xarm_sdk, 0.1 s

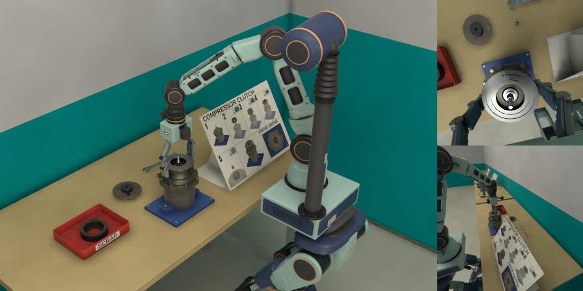R 387 261 169, -1 0 -100, 0 -100 0, 111. Base. Camera -790 1428 1259, 55 -65 -52, -76 -65 1
arm.set_servo_cartesian([386.7, 260.8, 169.4, 179.8, 0.5, -0.1])
arm.set_gripper_position(682)
base.move(0.0, 0.0, 0.0)

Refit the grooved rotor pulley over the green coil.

arm.set_servo_cartesian([385.9, 260.1, 169.4, 179.8, 0.5, -0.1])
arm.set_gripper_position(813)
base.move(-0.1, -0.2, 0.0)
